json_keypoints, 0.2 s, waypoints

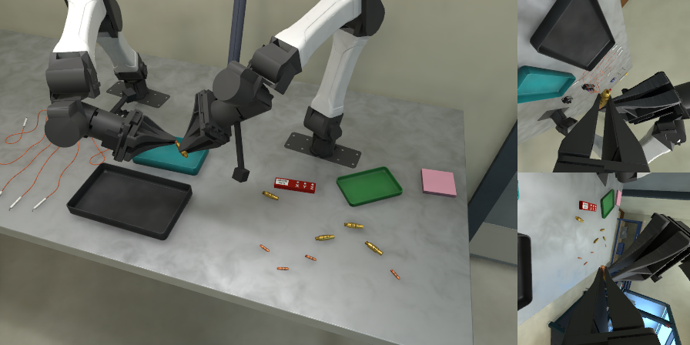R 360 48 189, -29 87 -40, -39 28 88, 5. L 371 92 187, 26 -81 -52, 55 -32 77, 11. Camera 861 480 763, -62 -29 -73, -42 91 0
{"right": {"points": [394.6, -56.6, 237.2, 364.6, 44.1, 178.0, 355.0, 51.0, 199.6]}, "left": {"points": [340.2, 189.4, 249.9, 379.5, 86.8, 199.3, 362.5, 96.5, 175.7]}}

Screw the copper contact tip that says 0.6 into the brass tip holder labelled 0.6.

{"right": {"points": [399.8, -58.3, 226.1, 364.2, 46.2, 177.7, 357.5, 50.9, 197.8]}, "left": {"points": [340.6, 190.8, 249.7, 378.8, 89.0, 197.5, 364.3, 97.1, 177.4]}}
